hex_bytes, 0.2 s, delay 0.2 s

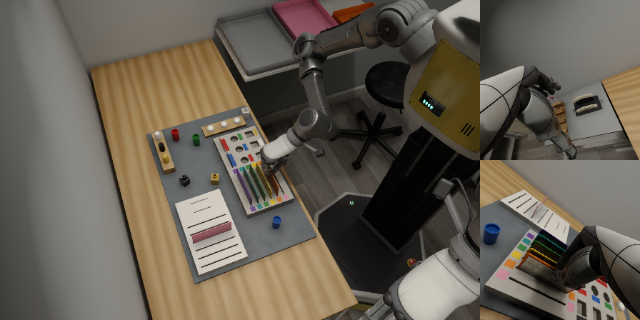R 108 1057 681, -9 100 -1, -95 -9 -31, 0, tips 17 43 134, 18 57 135, 7 48 68, -11 47 60. L 235 599 140, 0 100 0, 81 0 59, 104, tips 9 10 133, 25 -112 135, 7 -113 135, -11 -113 131. Base. Camera 1156, 0 82 57, 100 0 0

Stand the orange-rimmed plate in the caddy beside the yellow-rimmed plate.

7FC7FA82E800800800FF17FD7F38057FE810806800800800800800800800800800800800800000800800800800800800800800800800800800800800800
